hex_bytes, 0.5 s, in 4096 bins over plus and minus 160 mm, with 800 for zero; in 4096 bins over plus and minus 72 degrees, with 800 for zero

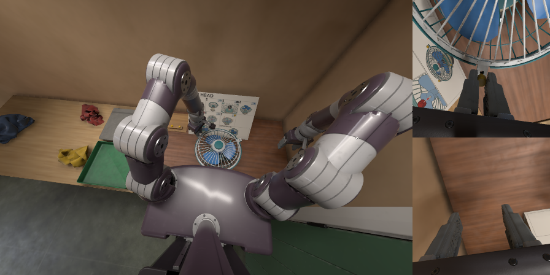R 409 644 273, 0 100 -1, -99 0 12, 60. L -47 707 389, 0 100 -1, -60 0 -80, 13. Base. Camera 873, 0 89 45, 100 0 0

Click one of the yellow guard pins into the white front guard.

8008008008008008005BC7F97FD8A1800800800FFF800800800
